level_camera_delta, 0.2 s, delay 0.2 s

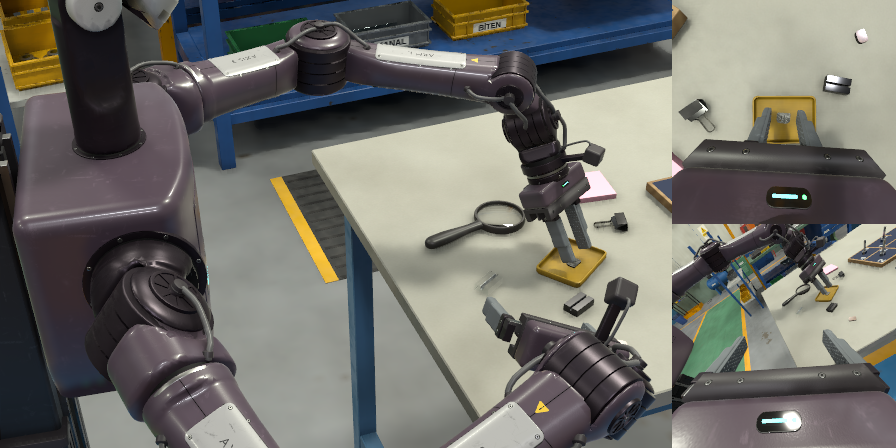R 201 777 910, -14 34 93, 93 37 1, 110. L 329 956 1291, 34 89 -31, -67 0 -74, 36. Camera 990, -2 57 82, 100 4 0

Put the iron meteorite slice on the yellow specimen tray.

R500500500500500500500 L485439513486500485500
